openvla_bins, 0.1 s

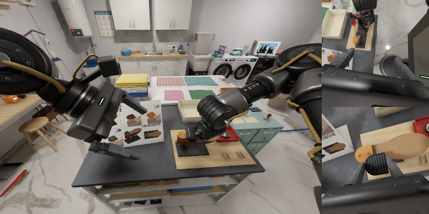R 168 152 569, -3 39 92, 100 -4 5, 59. L -54 55 260, 64 51 57, -1 75 -66, 110. Base. Camera 665, 0 -80 -60

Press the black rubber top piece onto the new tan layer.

120 127 129 128 128 128 114 128 128 128 128 128 128 255 128 128 128
